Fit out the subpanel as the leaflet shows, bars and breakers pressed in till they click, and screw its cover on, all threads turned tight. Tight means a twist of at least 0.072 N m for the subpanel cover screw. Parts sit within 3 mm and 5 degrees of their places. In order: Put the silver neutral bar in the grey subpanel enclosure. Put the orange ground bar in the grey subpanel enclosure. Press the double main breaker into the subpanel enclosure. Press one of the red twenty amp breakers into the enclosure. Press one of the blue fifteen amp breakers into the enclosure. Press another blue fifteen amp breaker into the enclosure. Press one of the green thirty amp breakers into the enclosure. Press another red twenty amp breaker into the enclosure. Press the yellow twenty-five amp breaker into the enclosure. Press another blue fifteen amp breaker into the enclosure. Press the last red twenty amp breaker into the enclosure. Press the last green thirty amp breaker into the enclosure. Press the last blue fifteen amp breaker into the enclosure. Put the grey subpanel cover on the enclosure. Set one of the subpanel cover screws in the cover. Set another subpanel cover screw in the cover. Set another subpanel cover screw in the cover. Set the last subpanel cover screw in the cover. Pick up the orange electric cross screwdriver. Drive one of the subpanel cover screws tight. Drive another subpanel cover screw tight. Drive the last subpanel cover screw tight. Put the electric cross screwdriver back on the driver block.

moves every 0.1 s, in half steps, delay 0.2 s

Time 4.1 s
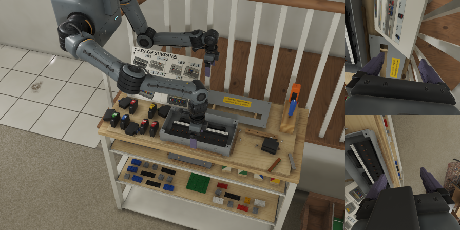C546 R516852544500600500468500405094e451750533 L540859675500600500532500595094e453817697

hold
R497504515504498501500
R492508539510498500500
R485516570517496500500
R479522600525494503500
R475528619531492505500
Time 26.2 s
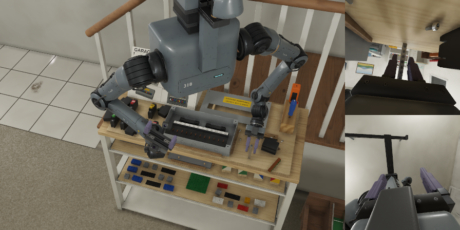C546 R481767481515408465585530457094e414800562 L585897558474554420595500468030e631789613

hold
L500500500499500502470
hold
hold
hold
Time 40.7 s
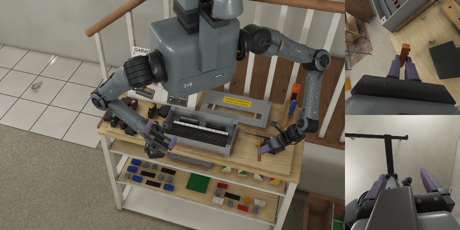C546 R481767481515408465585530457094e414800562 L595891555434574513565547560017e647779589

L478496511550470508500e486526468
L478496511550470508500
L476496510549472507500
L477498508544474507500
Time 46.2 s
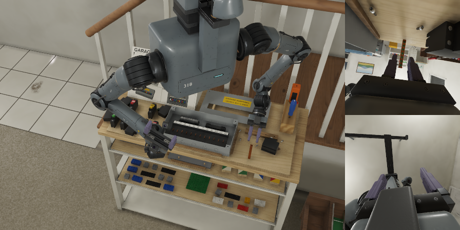C546 R481767481515408465585530457094e414800562 L589889569474554420595500469030e634781618

L486524461
L486526461
L487524466500500500500
L491518474
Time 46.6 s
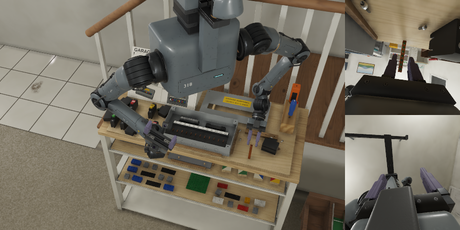C546 R481767481515408465585530457094e414800562 L587893563473554420595500468030e632786615

L496510485
hold
hold
hold
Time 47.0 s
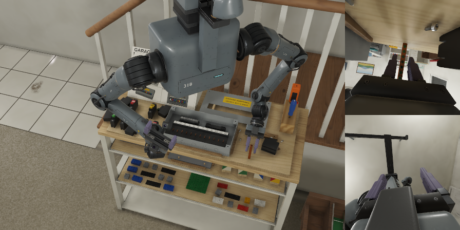C546 R481767481515408465585530457094e414800562 L585897558473554420595500468030e631788614

hold
hold
L499500502500500500470
hold
L500500500
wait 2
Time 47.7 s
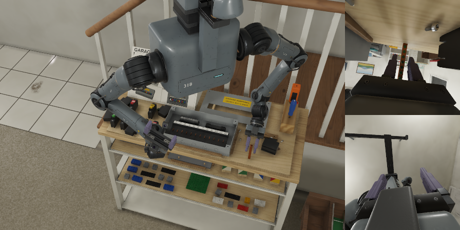C546 R481767481515408465585530457094e414800562 L585897558473554420595500468030e631788614

hold
hold
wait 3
L500474500
L498444503502498501500
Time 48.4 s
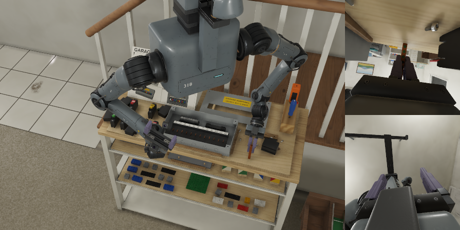C546 R481767481515408465585530457094e414800562 L585897558473554420595500468011e631788614

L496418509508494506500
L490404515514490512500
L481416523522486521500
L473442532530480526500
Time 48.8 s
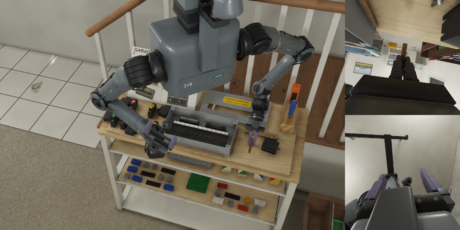C546 R481767481515408465585530457094e414800562 L584880560474558423596506472011e640775616

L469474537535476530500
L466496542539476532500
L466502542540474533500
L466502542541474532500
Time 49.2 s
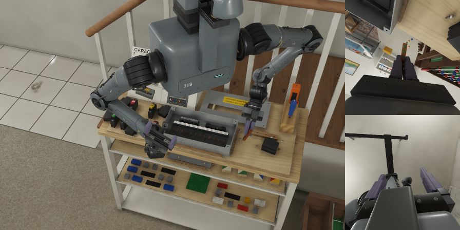C546 R481767481515408465585530457094e414800562 L577873568472571436595532494011e644765616

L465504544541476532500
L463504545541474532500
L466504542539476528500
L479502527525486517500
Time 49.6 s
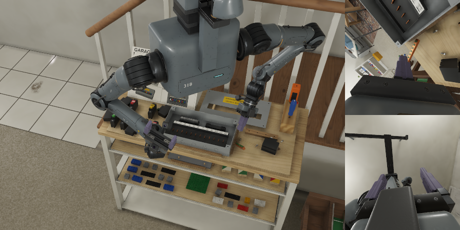C546 R481767481515408465585530457094e414800562 L569874578465581453582551526000e645762616

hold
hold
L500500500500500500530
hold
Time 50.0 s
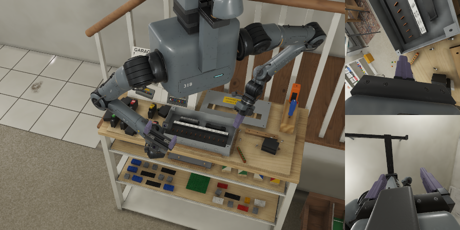C546 R481767481515408465585530457094e414800562 L567874581461583460576554537000e646762616

hold
hold
hold
hold
hold
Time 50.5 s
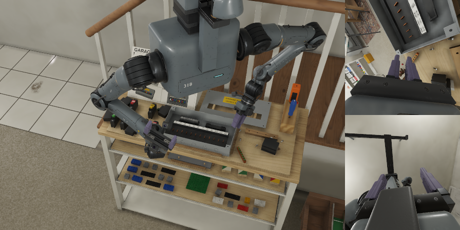C546 R481767481515408465585530457094e414800562 L567874581461583460576553537030e646762616

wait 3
L504514488506504492500
L511530474515510482500
L517546455525514471500
L522558444531518463500
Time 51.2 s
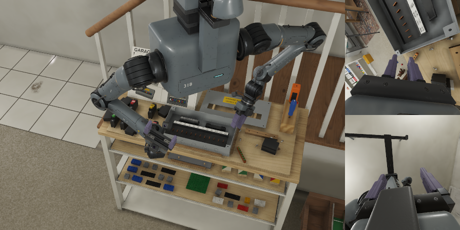C546 R481767482515408465585530457094e414800562 L567875580463585462578551537030e645762615

L524562438533522460500
L527558441533522460500
L523542453526516467500
L517528468516510477500
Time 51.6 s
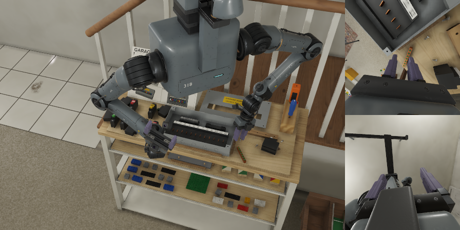C546 R481767481515408465585530457094e414800562 L572889568486598489593517532030e641781607

L509514487509506487500
L503504495
hold
hold
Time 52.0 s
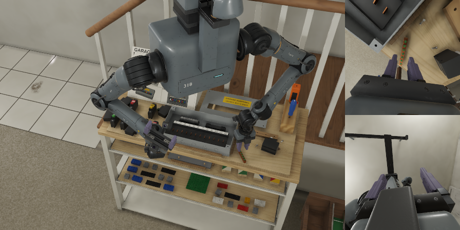C546 R481767481515408465585530457094e414800562 L575894562500600500596500526030e637788602

hold
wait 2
L499516502
L499534502
L499546502
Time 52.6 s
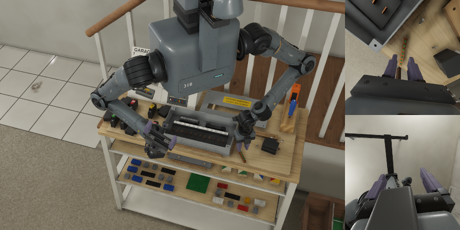C546 R481767481515408465585530457094e414800562 L575894562500600500596500527030e637788602

L499550502
L500542500
L500532500
L502516501
